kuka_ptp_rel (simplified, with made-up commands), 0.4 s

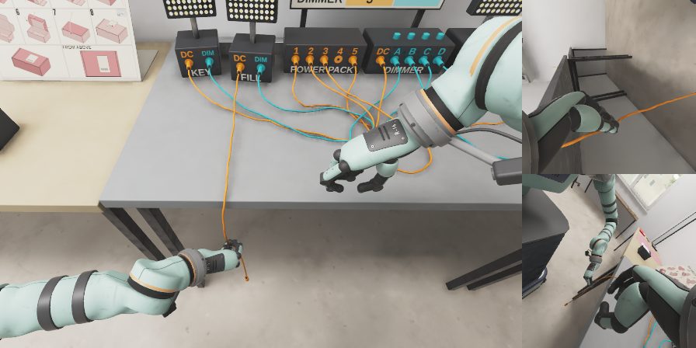R joints 72 66 -29 122 133 -94 10, 441 -124 910, 0 0 -100, 1 100 0, 9, tips 14 24 90, 15 55 92, 5 36 63. L joints 46 54 -66 125 15 -47 7, 462 73 651, 71 0 -71, 0 100 0, 0, tips 10 -38 105, 16 -40 105, 3 -43 106. Torso joints 113. Base. Head 0 34. Camera 243 0 1203, 61 0 -79, 0 -100 0

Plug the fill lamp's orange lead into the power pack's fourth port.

; hold
